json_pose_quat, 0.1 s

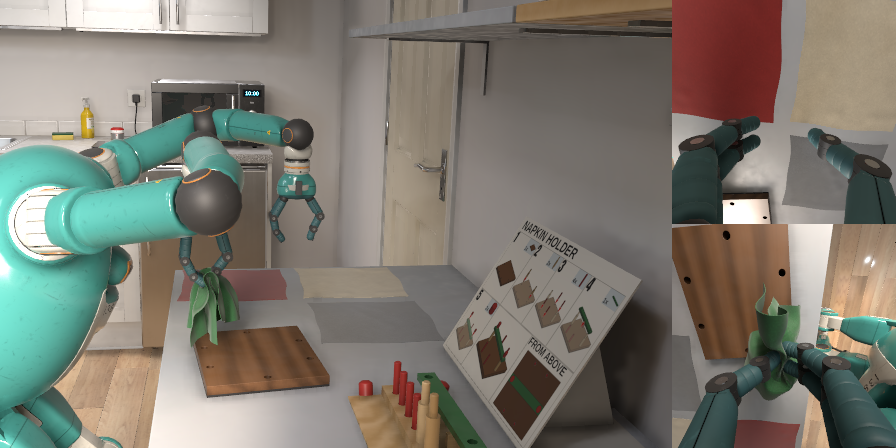R 325 -147 151, 1 0 -100, -100 -8 -1, 0, tips 0 -12 146, 12 4 147, -12 5 147. L 540 206 144, 0 1 -100, 100 1 0, 52, tips 0 35 145, 12 -34 146, -12 -34 146. Base. Camera 310 -1509 559, 18 96 -22, 98 -18 3
{"right": {"position": [0.325, -0.147, 0.151], "rotation": [0.002, -0.734, 0.679, -0.002], "gripper": 0.000, "thumb": [0.000, -0.012, 0.146], "index": [0.012, 0.004, 0.147], "middle": [-0.012, 0.005, 0.147]}, "left": {"position": [0.540, 0.206, 0.144], "rotation": [0.004, -0.705, -0.709, 0.000], "gripper": 0.052, "thumb": [0.000, 0.035, 0.145], "index": [0.012, -0.034, 0.146], "middle": [-0.012, -0.034, 0.146]}, "base": [0.000, 0.000, 0.000]}

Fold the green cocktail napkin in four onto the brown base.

{"right": {"position": [0.319, -0.170, 0.150], "rotation": [0.002, -0.736, 0.677, -0.003], "thumb": [0.000, 0.004, 0.138], "index": [0.012, -0.007, 0.141], "middle": [-0.012, -0.007, 0.141]}, "left": {"gripper": 0.053}}
